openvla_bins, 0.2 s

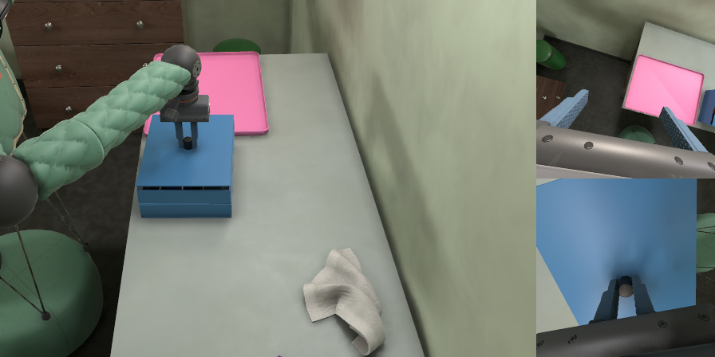R -193 -88 1410, -2 76 64, -100 0 -2, 21. L -337 -798 1688, 41 65 63, 14 64 -75, 110. Base. Camera 966, 2 -76 -65

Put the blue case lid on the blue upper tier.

128 131 130 128 128 128 1 128 128 128 128 128 128 255 128 128 128
